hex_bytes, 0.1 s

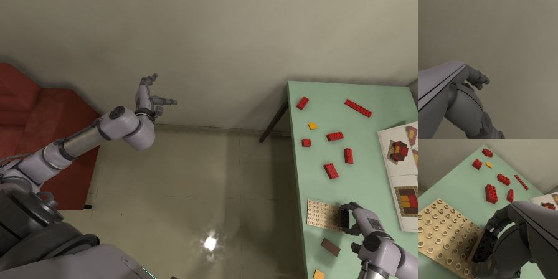R 515 793 -16, 1 100 -1, 22 1 98, 57, tips 16 11 124, 24 84 125, 5 83 125, -12 43 56, -28 40 51. L -163 585 419, 51 56 66, 65 25 -72, 96, tips 15 12 123, 26 -106 124, 5 -106 125, -16 -106 122, -40 -102 103. Base. Camera 832, 0 93 36, 100 0 0

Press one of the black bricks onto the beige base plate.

8017F981D8008008008E3800800800800800800800800800800800800800800800800800800800800800000800800800800800800800800800800800800800800800800800800
